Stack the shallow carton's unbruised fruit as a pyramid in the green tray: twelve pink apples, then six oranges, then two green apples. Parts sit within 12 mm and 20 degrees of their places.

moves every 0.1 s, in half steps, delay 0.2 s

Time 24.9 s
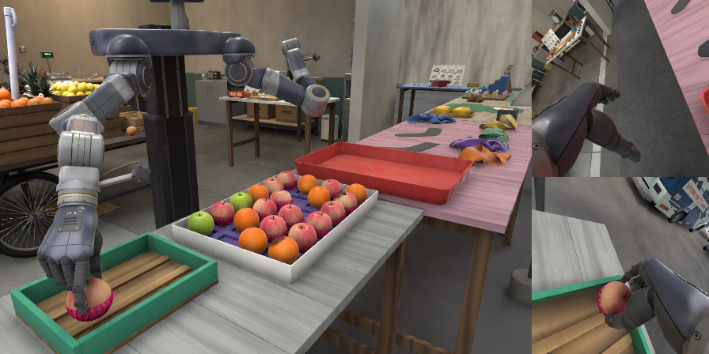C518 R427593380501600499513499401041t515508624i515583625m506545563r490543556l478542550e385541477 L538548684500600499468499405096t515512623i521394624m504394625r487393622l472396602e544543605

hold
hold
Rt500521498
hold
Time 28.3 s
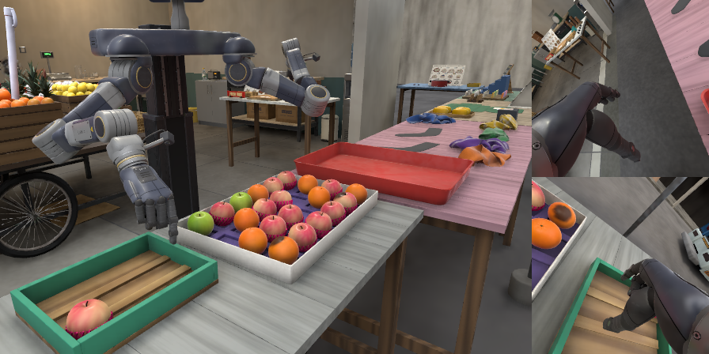C518 R446587429500600498575498434054t515500625i515594626m506544574r490541565l479539560e364554491 L538548685500600499468500405096t515512623i521394624m504394625r487393622l472396602e544543605

R547504626502444499500e502512508
R545504626503446501500e511512501
R545506624503448501500e518512496
R545506618502456499500e522510495
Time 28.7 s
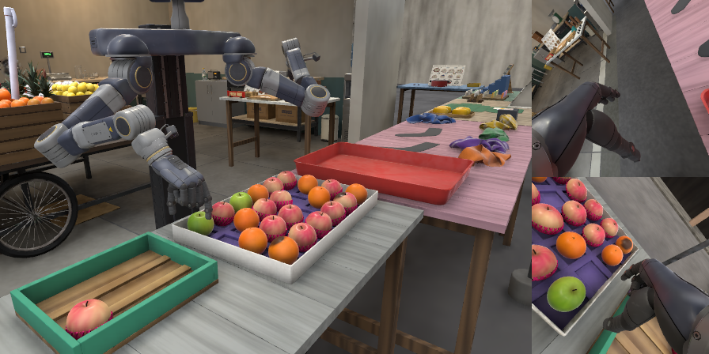C518 R456588456500600499596499471054t515500625i515594626m506544574r490540566l479539560e363558494 L538548685500600499468499405096t515512623i521394624m504394625r487393622l472396602e544543605

R538504603502466499500e523508494
R529502583502476499500e523506494
R520502556502488499500
R511502532
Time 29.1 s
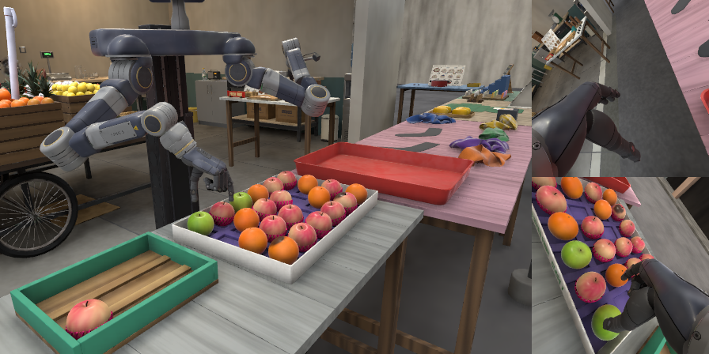C518 R464589479500600499600500501054t515500625i515594626m506544574r490540566l479539560e367560494 L538548685500600499468499405096t515512623i521394624m504394625r487393622l472396602e544543605

R502500514
hold
hold
hold
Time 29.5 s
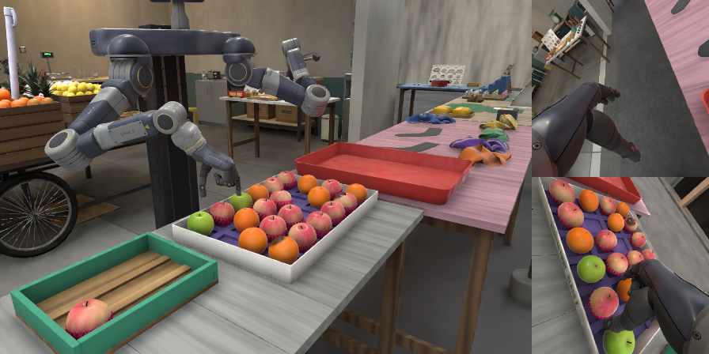C518 R468589490500600500600500509054t515500625i515594626m506544574r490540566l479539560e369561494 L538548685500600499468499405096t515512623i521394624m504394625r487393622l472396602e544543605

hold
R497500499
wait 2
R500504500497500503500t500502500i500499500
R501510502496500508500t500503500i500498500
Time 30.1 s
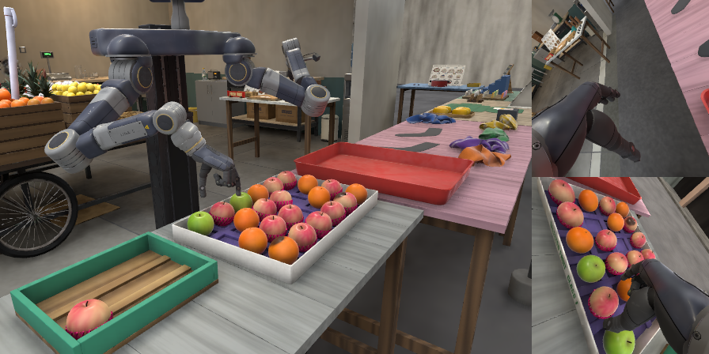C518 R468590489500600500600500509054t515500625i515594626m506544574r490540566l479539560e369561494 L538548685500600499468499405096t515512623i521394624m504394625r487393622l472396602e544543605

R504520505494500513500t500509501i501491501m500500498r500500498l500500498
R506530504489500516500t500502500i500498500m500499500r501500500l500500499
R503540503490500516500t500508500i500492500m500500498r500500499l500500499
R499544503495500510500t500496499i500504499m500500501r500500501l500500501
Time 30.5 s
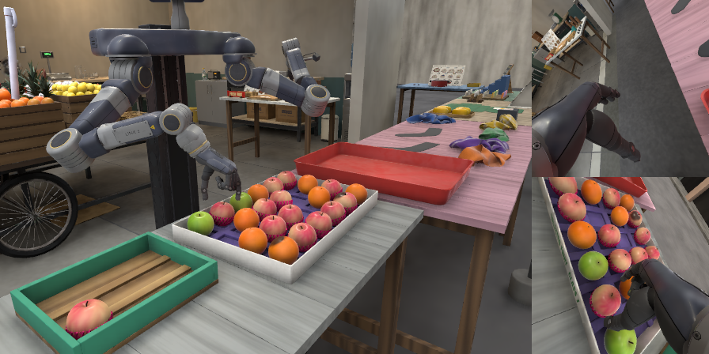C518 R469593490493600496599507509046t515505625i515589626m506544573r490540565l479539559e371560492 L538548685500600499468499405096t515512623i521394624m504394625r487393622l472396602e544543605

R496534501
R496522499t500502500i500498500r500500501
R496510501t500512500i500488500
hold
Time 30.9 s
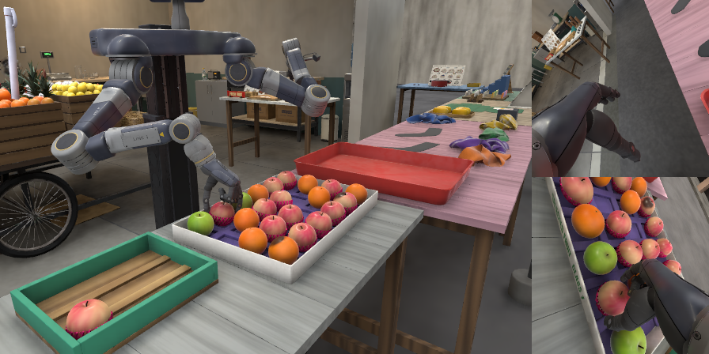C518 R469601490487599492599514509049t515504624i515591625m506544574r490540566l478539559e374561491 L538548685500600499468499405096t515512623i521394624m504394625r487393622l472396602e544543605

Rt500499500i500501500
Rt500506500i501494500m500500499r500500499l501500499
Rt500514499i501486499m500500497r500500497l501500497
R498496501t501519498i502481498
R497486499m500500497r500500497l501500497
